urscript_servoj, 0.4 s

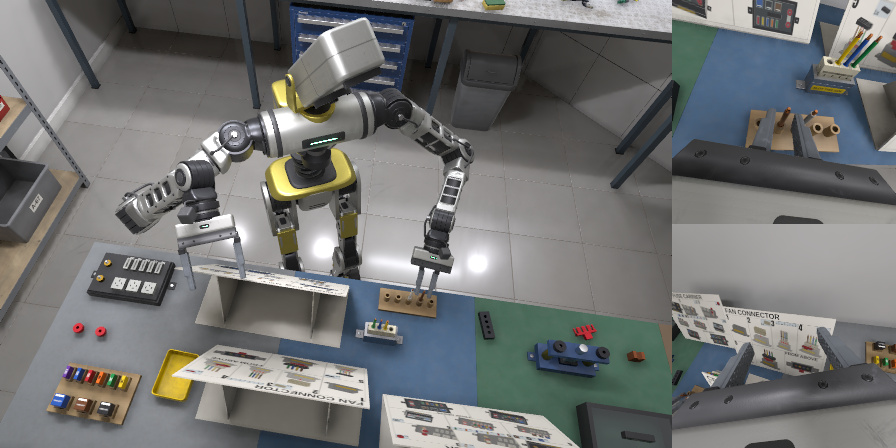R joints 64 65 -18 125 -117 99 41, 454 -331 419, 82 -4 -57, -5 -100 0, 89. L joints 16 50 -31 116 -135 47 9, 486 182 78, 65 -43 -63, -55 -83 0, 24. Torso joints 467. Base. Camera 895 -248 1229, -51 19 -84, 31 95 3
servoj([1.1146, 1.1344, -0.3076, 2.1848, -2.0340, 1.7342, 0.7072]) # right
rq_move(49) # right
servoj([0.2775, 0.8743, -0.5497, 2.0204, -2.3618, 0.8190, 0.1504]) # left
rq_move(200) # left
set_torso([0.467])
set_base([0.000, 0.000, 0.0000])

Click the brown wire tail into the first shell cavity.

servoj([0.2763, 0.8662, -0.5542, 2.0096, -2.3676, 0.8125, 0.1460]) # left
